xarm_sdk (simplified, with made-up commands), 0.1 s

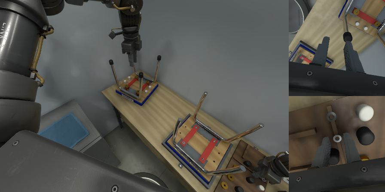R 392 -500 40, 0 0 -100, -88 47 0, 26. L 601 249 410, 0 -1 -100, 100 -2 0, 29. Base. Camera 124 25 753, 61 21 -76, 32 -95 0
right.set_servo_cartesian([392.3, -500.2, 39.7, 179.9, 0.0, -118.0])
right.set_gripper_position(203)
left.set_servo_cartesian([601.2, 249.3, 409.9, 179.9, 0.4, 89.1])
left.set_gripper_position(226)
base.move(0.0, 0.0, 0.0)

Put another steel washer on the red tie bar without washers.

right.set_servo_cartesian([392.1, -499.3, 33.5, 180.1, 0.0, -117.9])
left.set_servo_cartesian([601.0, 249.6, 409.9, 179.9, 0.4, 89.1])
